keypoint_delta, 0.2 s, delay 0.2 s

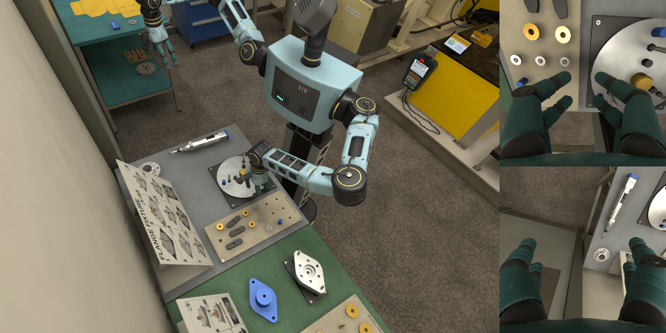R -310 683 1009, 0 100 0, 72 0 -69, 112, tips 19 -66 131, 19 66 131, -19 66 131, -19 -66 131. L 72 975 606, -1 100 0, -53 -1 85, 28, tips 18 23 131, 19 -22 131, -19 -22 131, -19 22 131. Base. Camera 1079, 4 81 59, 100 -5 0

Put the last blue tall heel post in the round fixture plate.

R501500500498499500499500500 L594507430502500499504499500t500500500i500500500m500500500r500500500 B500500500
